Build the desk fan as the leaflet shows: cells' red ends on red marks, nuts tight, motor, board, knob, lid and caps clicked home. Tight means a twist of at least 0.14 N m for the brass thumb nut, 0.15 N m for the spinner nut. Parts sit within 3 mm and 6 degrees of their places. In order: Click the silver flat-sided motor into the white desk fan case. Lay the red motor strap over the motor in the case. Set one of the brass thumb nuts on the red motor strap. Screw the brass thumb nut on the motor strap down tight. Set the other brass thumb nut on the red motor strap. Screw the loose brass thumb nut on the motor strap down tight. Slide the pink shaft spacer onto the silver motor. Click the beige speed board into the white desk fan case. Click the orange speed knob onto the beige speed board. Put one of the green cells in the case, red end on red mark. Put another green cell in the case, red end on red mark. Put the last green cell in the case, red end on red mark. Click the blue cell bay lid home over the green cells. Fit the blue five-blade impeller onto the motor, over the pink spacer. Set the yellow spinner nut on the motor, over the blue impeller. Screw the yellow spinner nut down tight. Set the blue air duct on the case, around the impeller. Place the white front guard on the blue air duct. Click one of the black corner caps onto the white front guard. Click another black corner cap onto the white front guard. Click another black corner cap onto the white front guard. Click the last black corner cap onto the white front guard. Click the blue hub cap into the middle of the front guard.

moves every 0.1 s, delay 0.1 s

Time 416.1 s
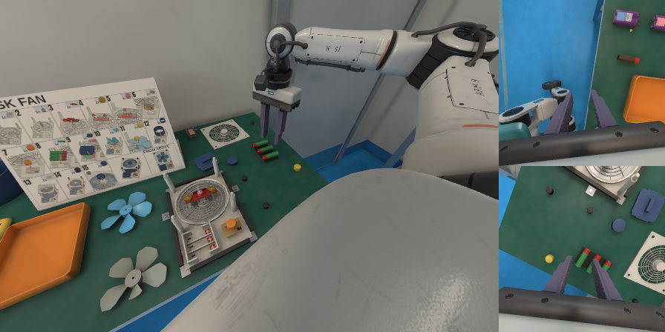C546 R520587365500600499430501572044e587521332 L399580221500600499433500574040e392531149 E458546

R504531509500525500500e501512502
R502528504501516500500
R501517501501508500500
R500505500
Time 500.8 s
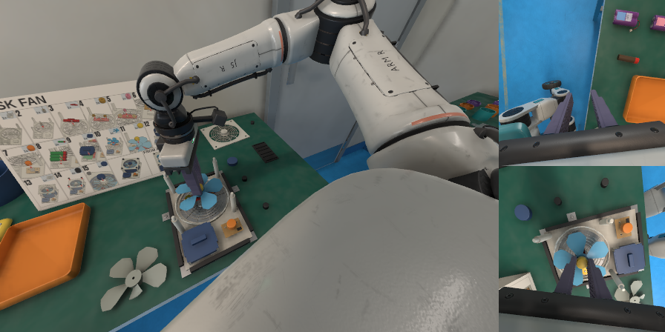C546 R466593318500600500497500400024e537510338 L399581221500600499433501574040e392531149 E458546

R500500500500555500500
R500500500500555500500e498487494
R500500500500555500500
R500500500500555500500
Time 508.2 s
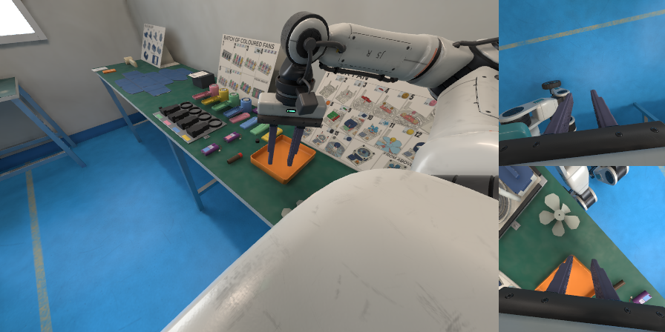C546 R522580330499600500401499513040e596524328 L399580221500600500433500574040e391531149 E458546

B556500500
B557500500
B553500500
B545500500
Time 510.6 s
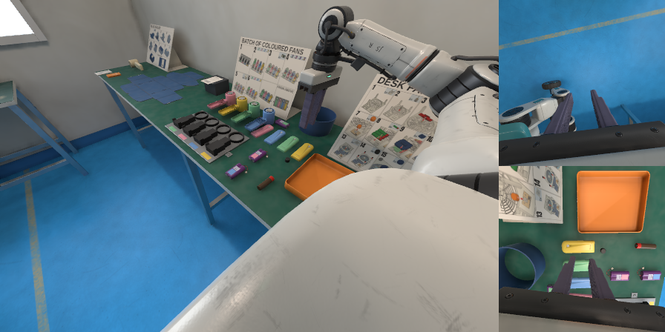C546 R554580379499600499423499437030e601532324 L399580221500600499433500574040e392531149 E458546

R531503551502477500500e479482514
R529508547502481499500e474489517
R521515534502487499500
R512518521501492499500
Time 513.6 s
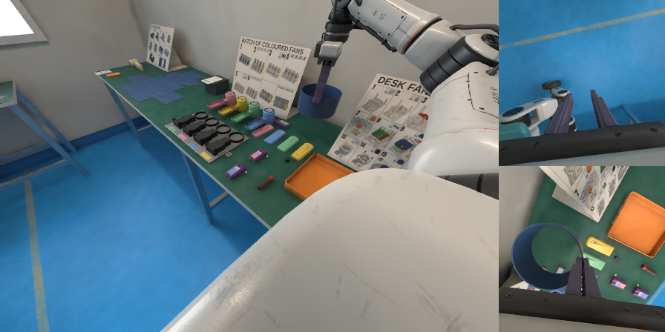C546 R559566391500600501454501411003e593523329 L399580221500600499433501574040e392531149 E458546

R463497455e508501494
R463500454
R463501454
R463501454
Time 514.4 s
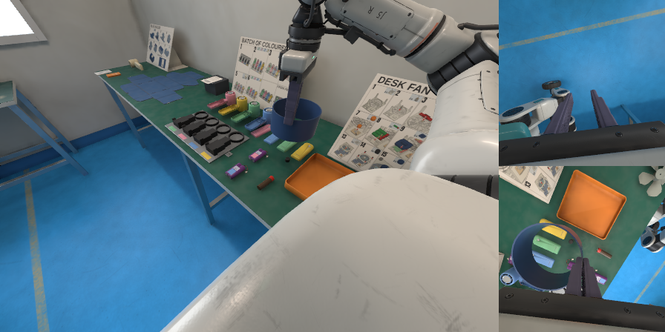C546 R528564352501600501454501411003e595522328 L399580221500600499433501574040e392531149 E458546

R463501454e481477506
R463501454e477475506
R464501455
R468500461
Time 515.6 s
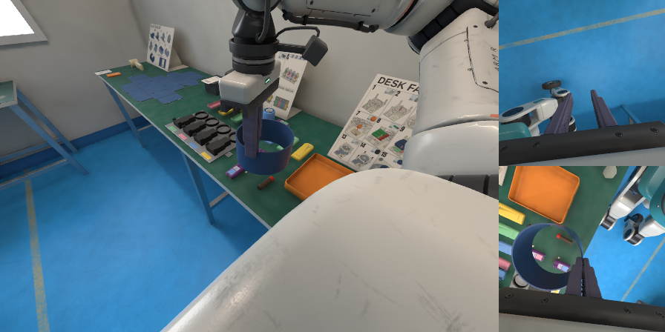C546 R503564321500600500454500411003e577506332 L399580221500600499433501574040e392531149 E458546

B500500527
B500500519
B496500506
B486500499
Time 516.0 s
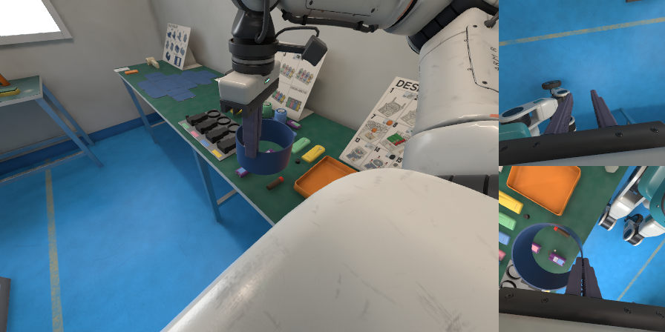C546 R503564321500600500454500411003e577506332 L399580221500600499433500574040e392531149 E458546

B472500499
B458500500
R501499498 B448500500
B443500500
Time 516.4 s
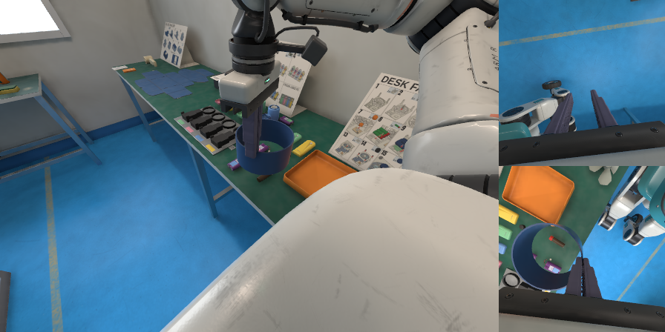C546 R503564321500600500454500411003e575506334 L400580221500600499433501574040e390531151 E458546

B440500500
B441500500
B446500500
B455500500
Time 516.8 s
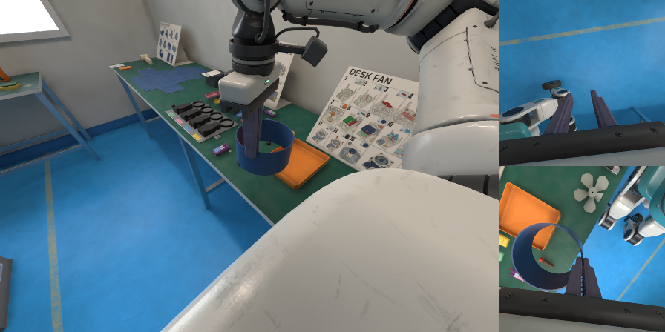C546 R503564321500600500454500411003e575506335 L399580221500600499433500574040e390531151 E458546

B466500500
B479500500
hold
B500500495
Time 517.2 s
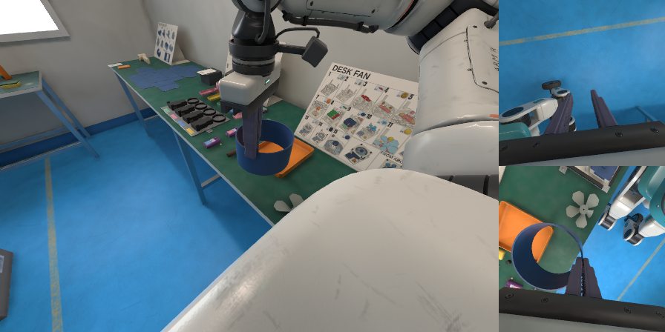C546 R503564321500600500454500411003e576506333 L399580221500600500433500574040e391531149 E458546

B502500486
B500500477
B499500468
R501500500 L500500501 B499500459
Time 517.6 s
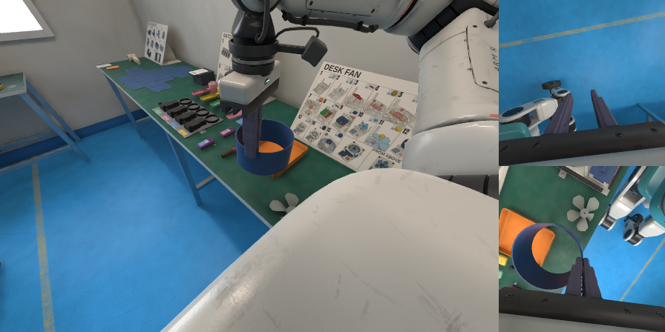C546 R503564321500600500454500411003e575506333 L399580221500600499433500574040e393531147 E458546

B500500451
B500500444
R501499500 B500500438
R501499500 B500500433
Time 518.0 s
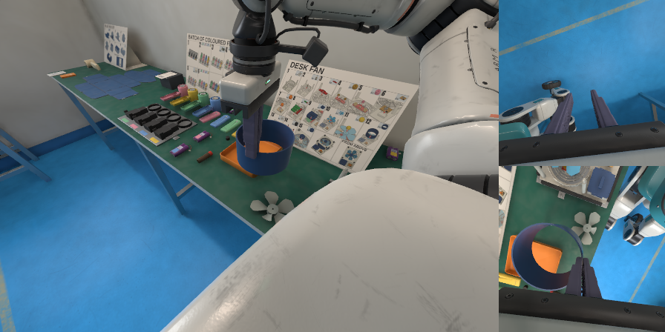C546 R503565321500600500454500411003e574506334 L399580221500600499433501574040e393531146 E458546

B500500428
B500500424
B500500422
B500500420
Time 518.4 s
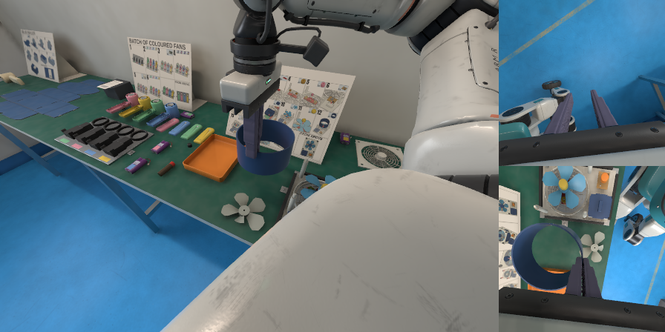C546 R503564321500600500454500411003e574506334 L399580221500600499433501574040e394531145 E458546

L500500501 B500500420
B500500421
B500500422
B500500425
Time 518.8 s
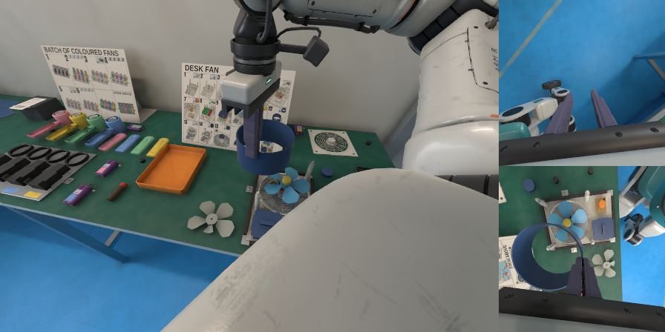C546 R503564321500600500454500411003e574506334 L399580221500600499433501574040e394531146 E458546

B500500429
L500500499 B500500434
B500500439
B500500446
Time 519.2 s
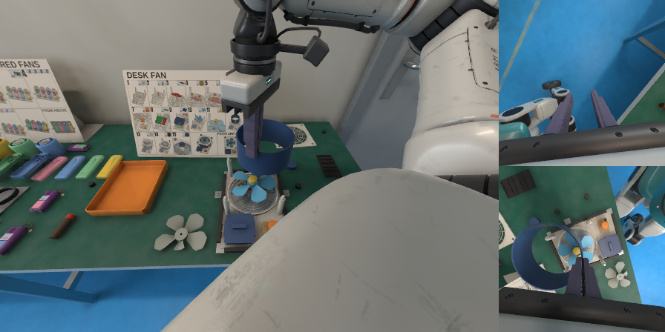C546 R503564321500600500454500411003e575506334 L399580221500600499433501574040e393531146 E458546

B500500453
B500500461
L500500499 B500500470
R499500500 B500500479
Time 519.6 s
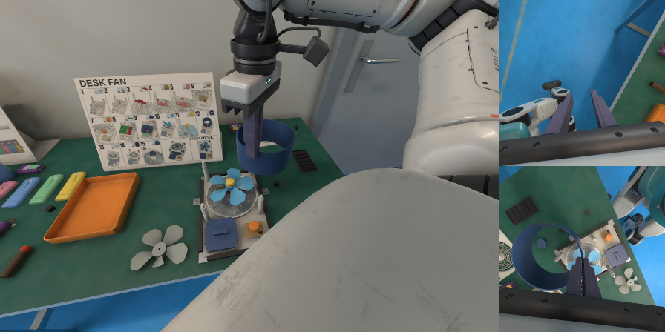C546 R503564321500600500454500411003e576506333 L399580221500600499433501574040e392531148 E458546

B500500488
L500500499
hold
hold
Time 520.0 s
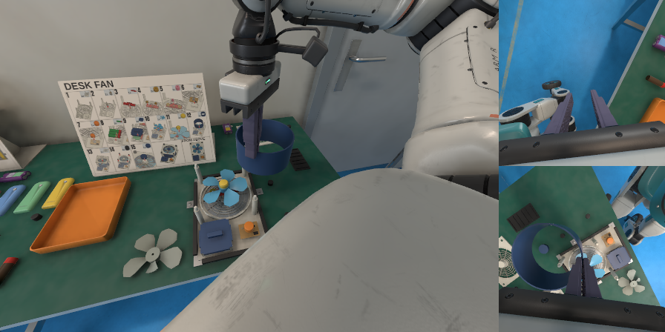C546 R503564321500600500454500411003e577506332 L399580221500600499433501574040e392531149 E458546

hold
R495493494500497500500
R489488488500493500500
R481491480501484500500
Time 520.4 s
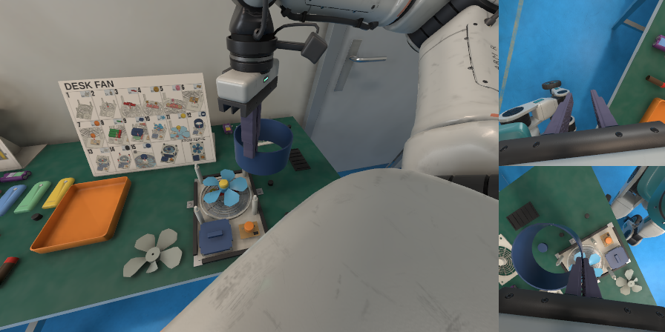C546 R501563319500600500457500410003e576505332 L399580221500600499433500574040e392531149 E458546

R476497475500476500500
R476505474500472500500
R479514477500471500500e473495503
R484527482499472500500e477502505
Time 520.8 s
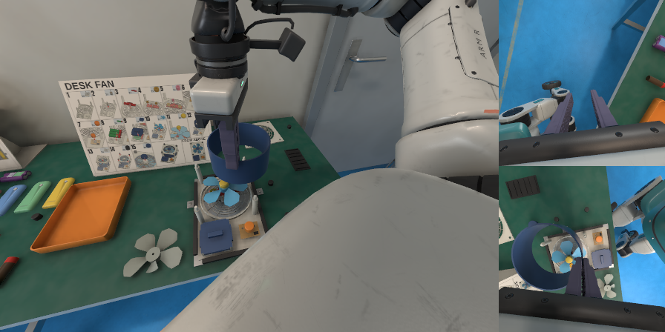C546 R492563309500600501492501400003e564500333 L399580221500600499433500574040e392531149 E458546

R488537487499476500500
R493543493500486501500
R497543497500495501500
R500536499
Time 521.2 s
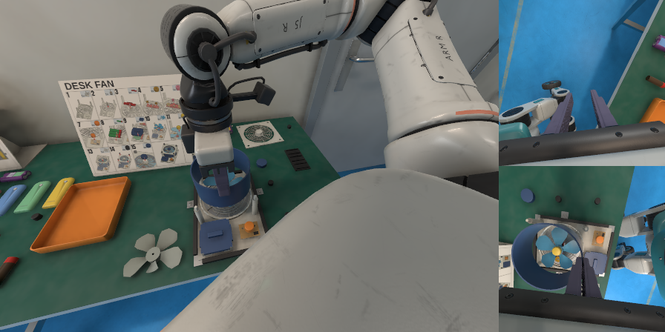C546 R487580304500600500521500402003e555503336 L399580221500600499433500574040e392531149 E458546

R500526500
R501514500
Re500498499
hold
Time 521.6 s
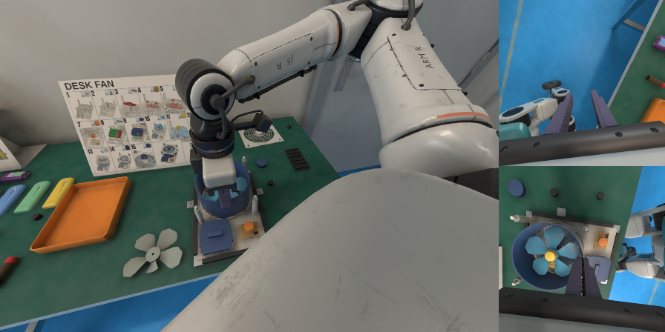C546 R487589304500600500522500402003e553508339 L399580221500600499433500574040e392531149 E458546

hold
hold
R500501501
R500502501501500500500
R500503501
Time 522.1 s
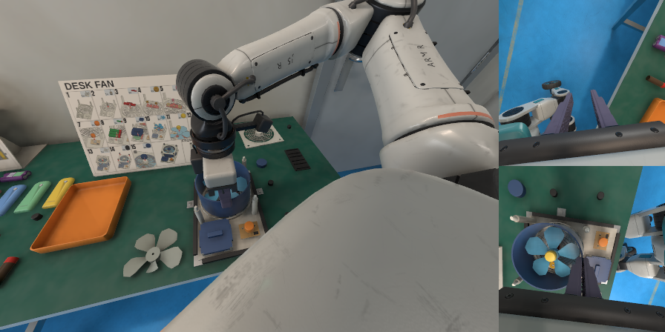C546 R488590304500600500521500402003e553508338 L399580221500600499433500574040e392531149 E458546

R500504500
R500505499
R500506500
R500506500
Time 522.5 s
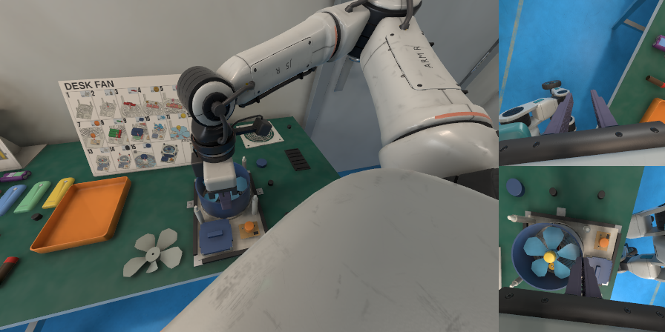C546 R487592304500600500521500402003e552508338 L399580221500600499433500574040e392531149 E458546

R500505500
hold
hold
R500501500500500500510
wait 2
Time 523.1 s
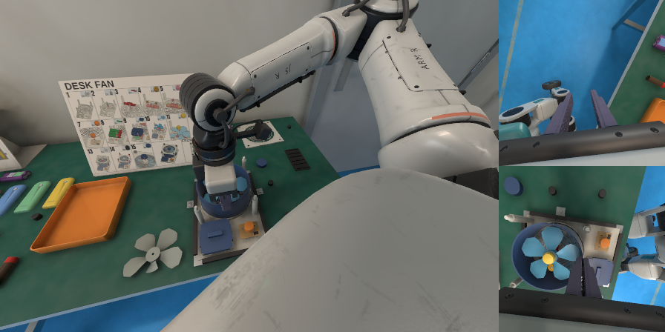C546 R487593304500600500521500402003e552509339 L399580221500600499433500574040e392531149 E458546

hold
hold
hold
R500497500500500500540
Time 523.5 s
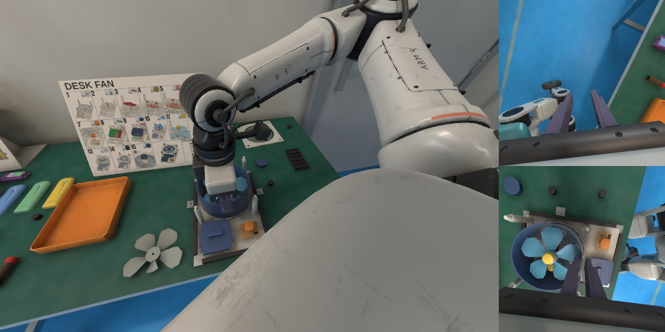C546 R487593304500600500521500402013e552509339 L399580221500600499433500574040e392531149 E458546

R501486502500500500540
R502474507500500500522
R505472523
R509477540
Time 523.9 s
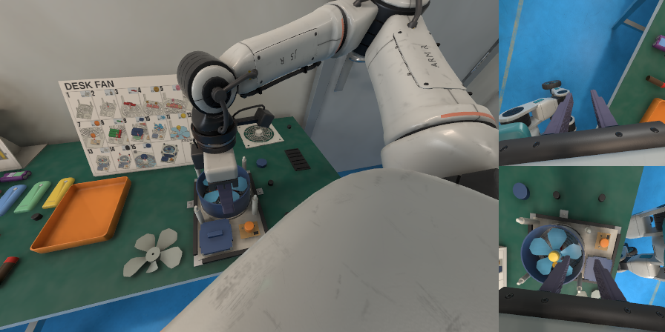C546 R488586307500600501522501402053e555508338 L399580221500600499433500574040e392531149 E458546

R513488551e530509499
R513496556e527511499
R513500557e521512499
R514501557e516511499
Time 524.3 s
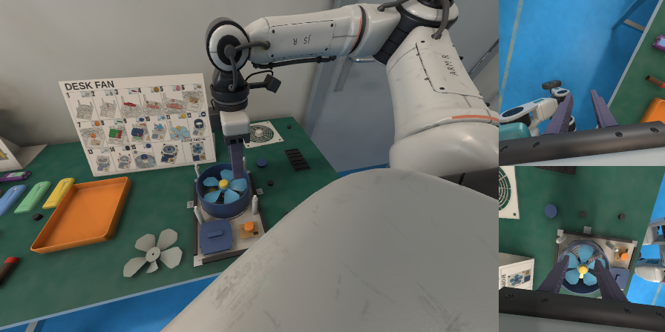C546 R493581329499600500521500402056e567511338 L399581221500600499433500574040e392531149 E458546

R514501558
R514500558
R514501558
R513501558
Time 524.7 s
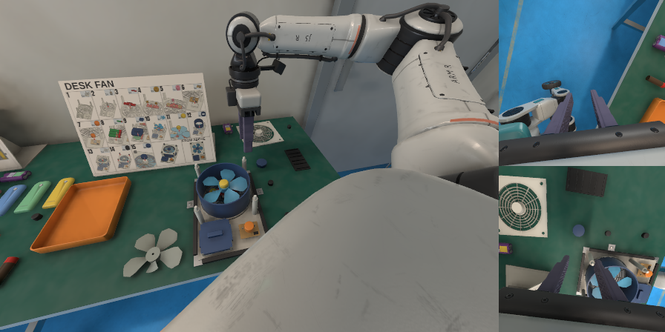C546 R500581354500600499521499402056e573516337 L399580221500600499433500574040e392531149 E458546

R513501558
R513500558e487500504
R513500558e482497504
R513501558
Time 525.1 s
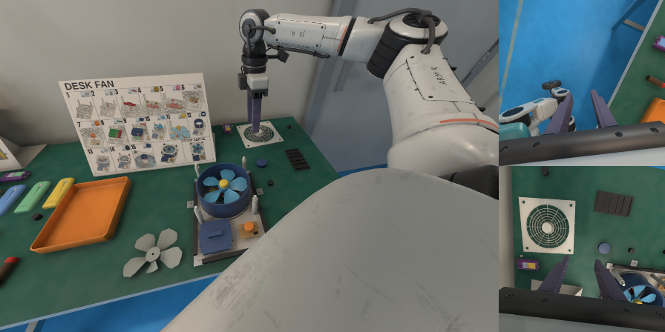C546 R506581379500600499521499402056e570518339 L399580221500600499433500574040e392531149 E458546

R512506556
R511513552
R508527541
R505540528
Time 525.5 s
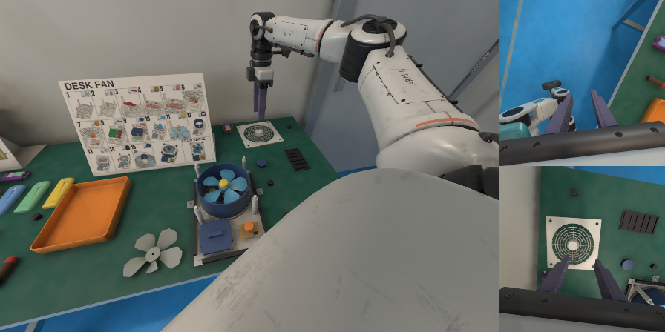C546 R511585402499600499521499402056e557519342 L399580221500600499433500574040e392531149 E458546

R502541515
R500533507
R499519502
hold
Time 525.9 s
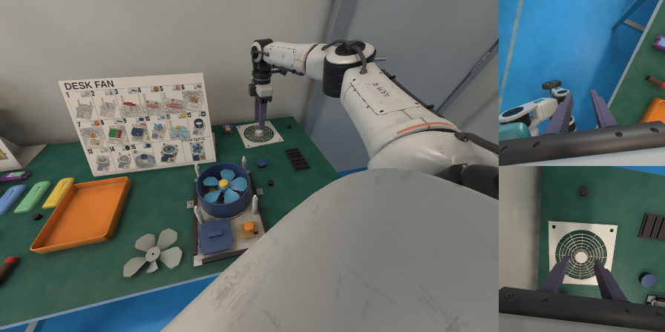C546 R512600408500600500521500402056e551528343 L399580221500600499433500574040e392531149 E458546

hold
R500500501
hold
hold
R500510500500500500488
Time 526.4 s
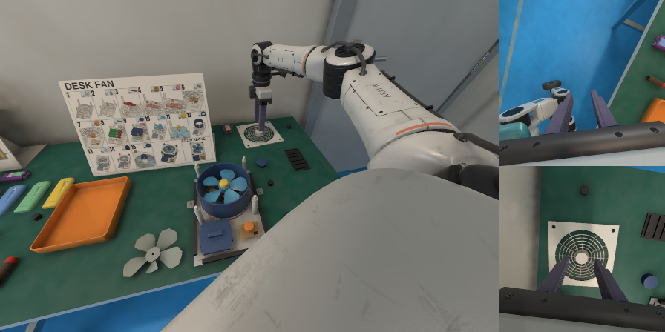C546 R512601408500600500521500402056e551528344 L399580221500600499433500574040e392531149 E458546

R500519500
R500520500
R499516501
R500509500
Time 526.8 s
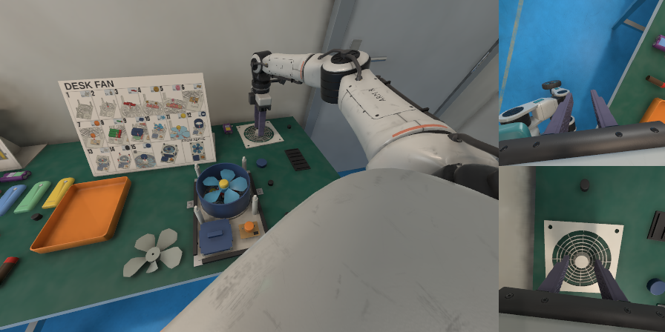C546 R512608408500600500521500402046e551531344 L399580221500600499433500574040e392531149 E458546

R500503500
hold
R500499500500500500460
R500500500500500500460
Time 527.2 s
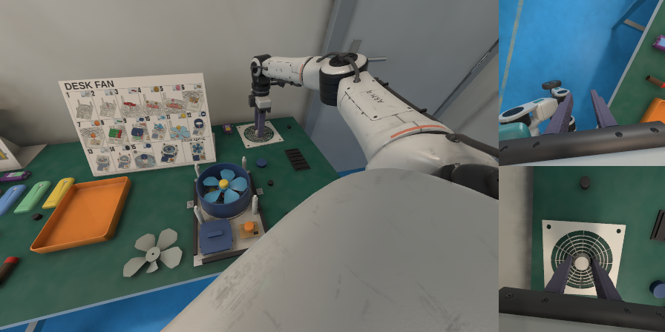C546 R512610408500600500521500402034e550532344 L399580221500600499433500574040e392531149 E458546

R500500500500500500490
R500500500500500500490
R500500500500500500490
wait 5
R500486500500498500500
R499470499500495500500
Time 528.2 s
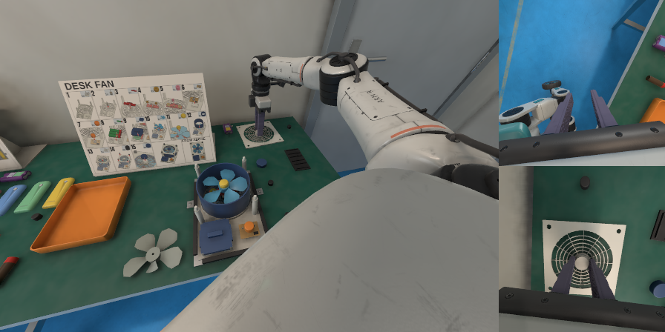C546 R512609408500600500522500402030e550532344 L399580221500600499433500574040e392531149 E458546

R498456496500490500500
R497450490499485500500
R493452479499481500500e513474495
R489460467500478500500
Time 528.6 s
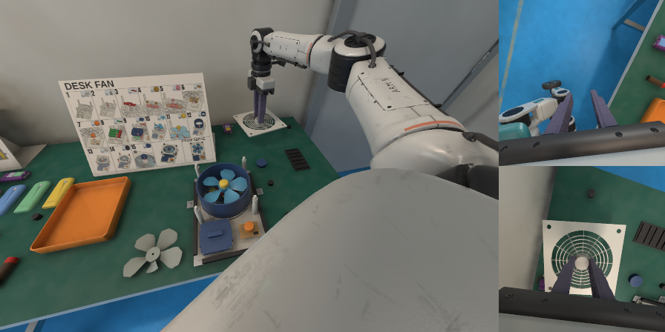C546 R511590405500600500539500408030e553525343 L399580221500600499433501574040e392531149 E458546

R486476456500476500500
R483491448499475500500
R482499444499474499500
R482500443499473500500
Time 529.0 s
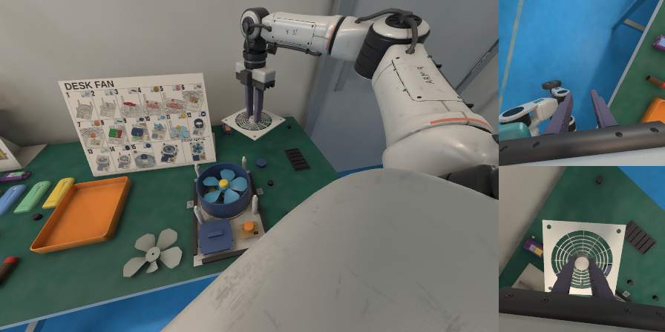C546 R504581385500600501570501428030e564518340 L399580221500600499433501574040e392531149 E458546

R481500443498473500500
R481501444498473500500e503496498
R481501444499473500500e499495499
R481501443499474500500e495495500
